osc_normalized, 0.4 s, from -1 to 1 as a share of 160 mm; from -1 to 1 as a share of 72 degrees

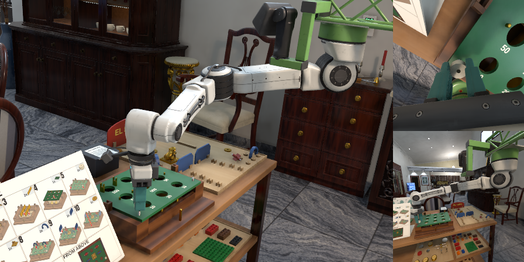R 643 559 122, 0 0 -100, 71 -70 0, 25. Base. Camera -2 1368 720, 48 -80 -35, -84 -54 8

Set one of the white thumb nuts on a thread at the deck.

[0.001, 0.002, -0.061, 0.000, 0.000, 0.000, 0.73, 0.000, 0.000, 0.000]
